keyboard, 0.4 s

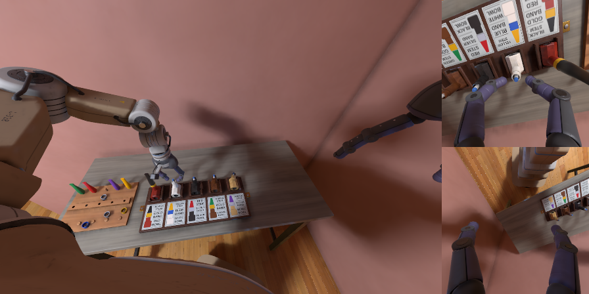R 295 203 161, 0 100 0, -94 0 34, 126, tips 0 -74 146, 0 74 147. L -203 535 343, 2 100 -1, -99 2 11, 32, tips 0 26 146, 0 -23 146. Base. Head 20 45. Camera 651, 0 71 70, 100 0 0

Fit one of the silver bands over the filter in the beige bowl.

L> a17 r53 s17 z8 thumb 0 -1 0
